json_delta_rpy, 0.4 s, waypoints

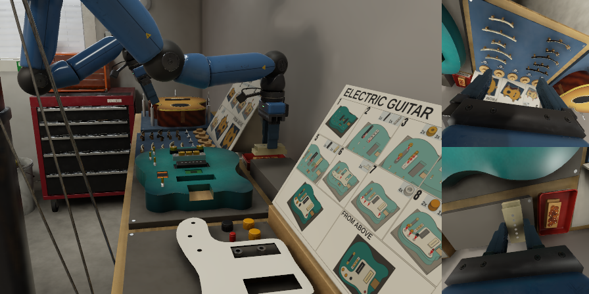R 627 -123 976, 0 0 -100, 14 99 0, 35. L 353 286 1056, 37 0 -93, 0 100 0, 94. Base. Camera 151 -1037 1260, 32 90 -28, 94 -33 1

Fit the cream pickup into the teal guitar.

{"right": {"position": {"x": -150.7, "y": -47.9, "z": 5.8}, "rotation": {"roll": -0.4, "pitch": 0.3, "yaw": 0.0}, "grip": 0.26}, "left": {"position": {"x": -0.8, "y": -0.2, "z": 0.4}, "rotation": {"roll": 0.0, "pitch": -0.1, "yaw": 0.0}}, "base": {"forward": 0.0, "left": 0.2, "turn_left": 0.0}}
